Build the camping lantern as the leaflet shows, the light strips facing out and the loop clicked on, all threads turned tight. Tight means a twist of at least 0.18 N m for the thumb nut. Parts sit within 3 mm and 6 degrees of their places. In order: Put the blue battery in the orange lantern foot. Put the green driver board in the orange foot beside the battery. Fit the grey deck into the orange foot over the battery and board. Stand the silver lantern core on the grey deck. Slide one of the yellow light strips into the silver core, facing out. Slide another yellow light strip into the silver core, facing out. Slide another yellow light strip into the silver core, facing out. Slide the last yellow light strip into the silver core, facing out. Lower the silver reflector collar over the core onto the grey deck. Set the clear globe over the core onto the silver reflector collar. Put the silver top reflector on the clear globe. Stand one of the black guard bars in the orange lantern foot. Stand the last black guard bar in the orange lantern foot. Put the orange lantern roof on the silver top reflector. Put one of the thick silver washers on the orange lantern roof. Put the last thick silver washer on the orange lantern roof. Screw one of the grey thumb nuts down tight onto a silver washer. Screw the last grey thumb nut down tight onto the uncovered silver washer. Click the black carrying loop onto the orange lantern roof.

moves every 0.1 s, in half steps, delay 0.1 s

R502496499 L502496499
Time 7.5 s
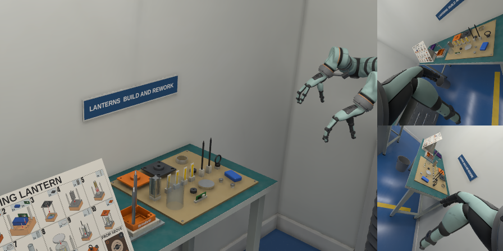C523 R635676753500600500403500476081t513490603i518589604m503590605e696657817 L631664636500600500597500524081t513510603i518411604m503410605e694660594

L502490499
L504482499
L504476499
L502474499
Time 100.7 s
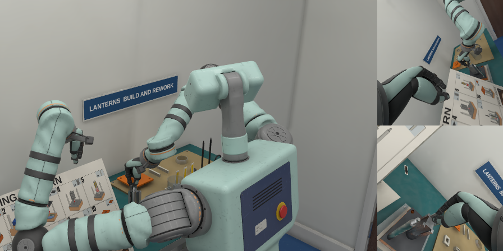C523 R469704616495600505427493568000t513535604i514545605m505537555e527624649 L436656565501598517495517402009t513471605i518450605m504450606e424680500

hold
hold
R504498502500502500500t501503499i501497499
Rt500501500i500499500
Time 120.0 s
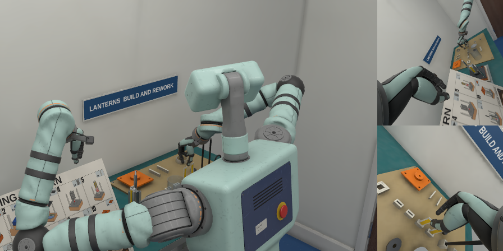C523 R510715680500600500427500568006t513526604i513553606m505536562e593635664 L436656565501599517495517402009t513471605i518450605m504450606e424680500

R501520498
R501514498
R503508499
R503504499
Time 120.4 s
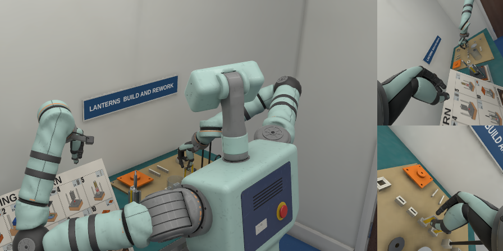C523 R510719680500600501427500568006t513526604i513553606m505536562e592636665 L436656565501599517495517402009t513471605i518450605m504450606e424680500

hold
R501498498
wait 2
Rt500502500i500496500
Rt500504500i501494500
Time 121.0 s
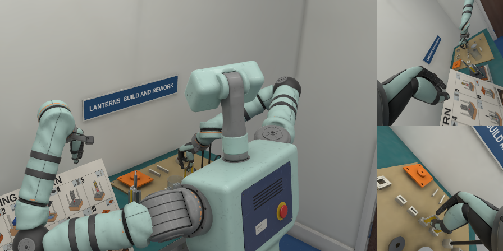C523 R510720680500600501427500568006t513526604i513552606m505536562e591637665 L436656565501599517495517402009t513471605i518450605m504450606e424680500

Ri501494500
Rt500504500i501494499
Rt500504500i501494499
hold
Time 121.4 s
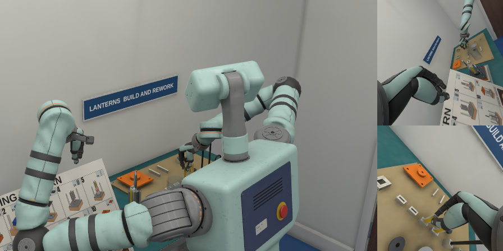C523 R510720680500600501427500569000t513531604i514545605m505536562e591637665 L436656565501599517495517402009t513471605i518450605m504450606e424680500

Rt500504500
Rt500502499
Rt501506498i501494498m500500498
Rm500500497
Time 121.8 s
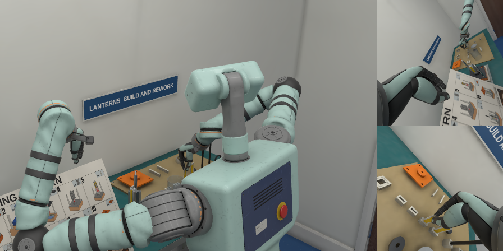C523 R510720680500600501427500569000t513532604i514544605m505536562e591637665 L436656565501599517495517402009t513471605i518450605m504450606e424680500

Rt501506498i501493498
Rt500506498m500500497
hold
Rm500500497
hold
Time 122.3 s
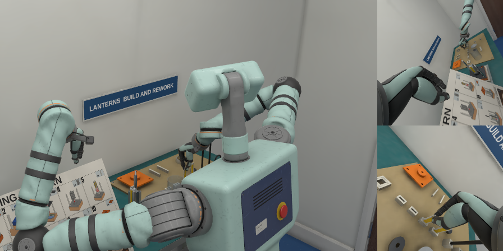C523 R510720680500600501427500569000t513532604i514543605m505537558e591637665 L436656565501599517495517402009t513471605i518450605m504450606e424680500

R501494498
R501480498m500500498
R501464498
R501452494
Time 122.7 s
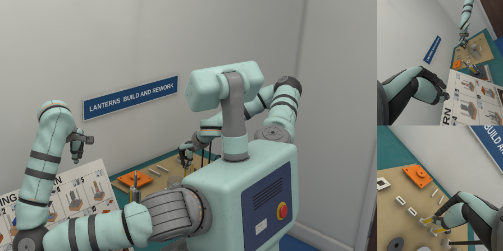C523 R510716680500600501427500569000t513532604i514543605m505537555e593636665 L436656565501599517495517402009t513471605i518450605m504450606e424680500

R496444485
R483436464499502502500
R470432443499504502500e479472498
R461436429502504501500e462466501
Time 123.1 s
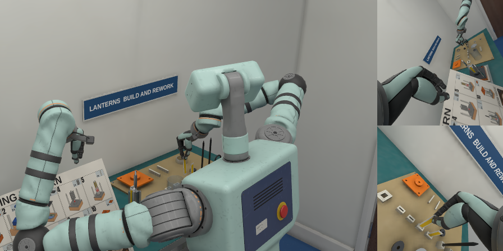C523 R507703673499600500428499570000t512533604i514543605m505537555e593631663 L437656565501599517495517402009t513471605i518450605m504450606e424680500

R457442418502502501500e446468503
R453450412501502503500e434466502
R454456410501504503500
R454462410
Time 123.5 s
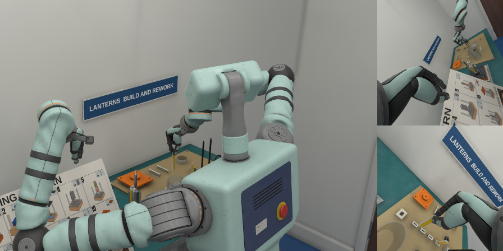C523 R496692654498600502430497571000t512533604i514543605m505537555e580623663 L436656565501599517495517402009t513471605i518450605m504450606e424680500

R452466409499502502500
R451468407498502504500
R451470407500502504500t502506498m500501499
R453476408501504503500
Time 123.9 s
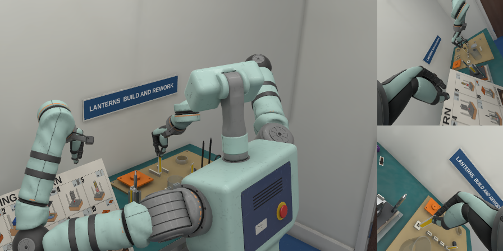C523 R485685634496600503432496573000t512533604i514543605m505537555e559616659 L436656565501599517495517402009t513471605i518450605m504450606e424680500

R451480407e400468448
R453486412499502502500
R462492422501502503500
R476504446501502503500
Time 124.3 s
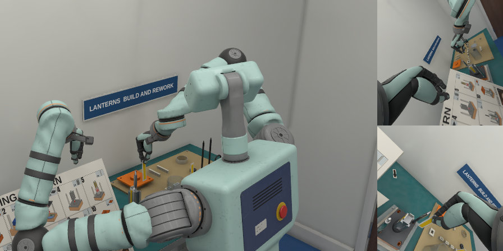C523 R476683617495600503433494574000t513533604i514543605m505538554e543611650 L436657565501599517495517402009t513471605i518450605m504450606e424680500

R489514471
R496514489
R503510499
R504504502
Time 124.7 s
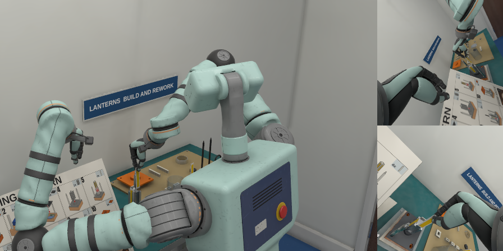C523 R472686611495600504434494575000t513533604i514543605m505538554e533611644 L436656565501599517495517402009t513471605i518450605m504450606e424680500

R502498501499500502500
hold
hold
hold
hold
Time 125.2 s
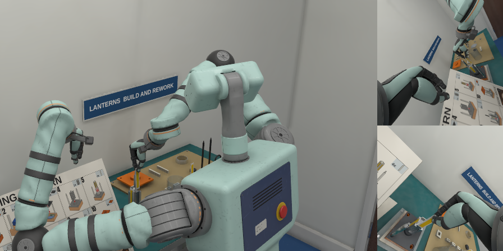C523 R472686611494600503434494575000t513533604i514543605m505538554e533611644 L436656565501598517495517402009t513471605i518450605m504450606e424680500

hold
hold
R504498500
R506498502
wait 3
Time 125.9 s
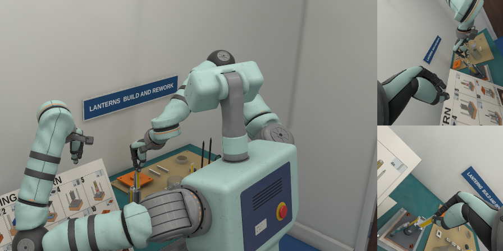C523 R473686611494600503434494575000t513533604i514543605m505538554e534611644 L436656565501598517495517402009t513471605i518450605m504450606e424680500

R504504502505502504500
R505510504508502508500
R505510504
R504508500
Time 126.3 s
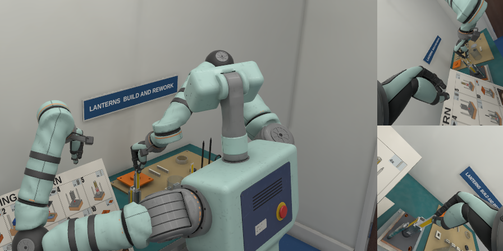C523 R473688612491599507435489575000t513533604i514543605m505538554e532611644 L436656565501598517495517402009t513471605i518450605m504450606e424680500

R503506499502500501500
R502504501
hold
hold
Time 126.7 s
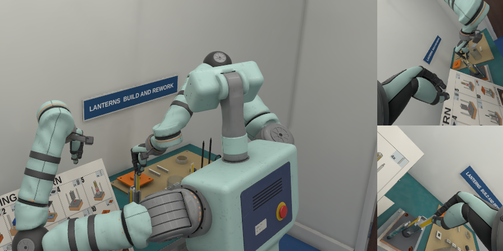C523 R473690612491599508435488575000t513533604i514543605m505538554e531612643 L436656565501598517495517402009t513471605i518450605m504450606e424680500

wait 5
R503498499499500502500
R503498497
hold
hold
hold
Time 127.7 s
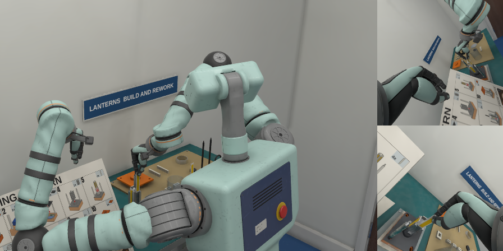C523 R473690612490599507435488575000t513533604i514543605m505538554e531612643 L436656565501598517495517402009t513471605i518450605m504450606e424680500

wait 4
R502496501
R502494501502502501500
R503496499
Rt502505498
hold
